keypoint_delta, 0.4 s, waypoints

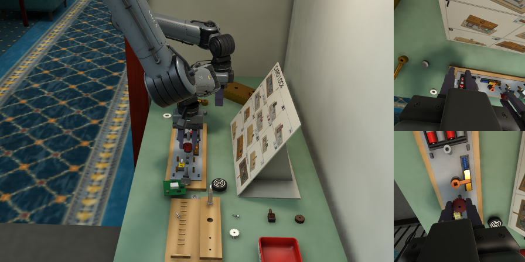R -13 774 1116, 0 100 0, 100 0 -2, 30. L 95 717 1314, 0 100 0, -2 0 -100, 23. Base. Camera 849, 1 54 84, 100 -2 0

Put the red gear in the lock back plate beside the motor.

R500515499505501500496501501 L500500500 B500500500
